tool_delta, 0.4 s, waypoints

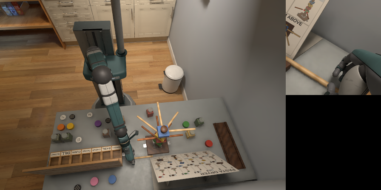R -24 1090 163, 26 96 -6, 10 -9 -99, 8, tips 17 30 106, 18 64 107, 6 43 74. Base. Camera 1115, 3 86 51, 100 -3 0

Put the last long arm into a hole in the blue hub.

R529503529506502501500t500500500i500500500m500500500 B500500500
